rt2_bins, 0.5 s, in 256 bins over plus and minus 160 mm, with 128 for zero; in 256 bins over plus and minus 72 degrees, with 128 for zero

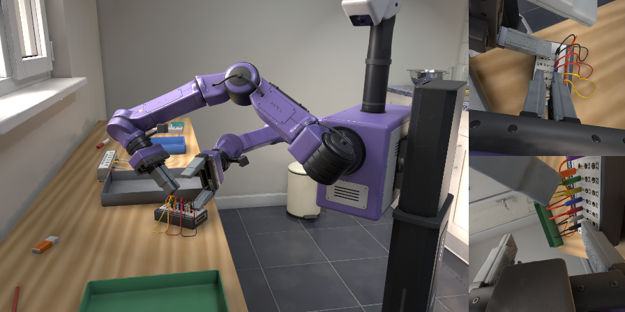R 358 394 87, -16 95 -28, 0 -29 -96, 90. L 427 398 80, -70 -9 -71, -14 99 1, 11. Camera -269 1090 459, 56 -78 -29, -81 -58 0

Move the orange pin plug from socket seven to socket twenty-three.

0 128 128 128 128 128 128 0 128 126 121 128 128 128 255
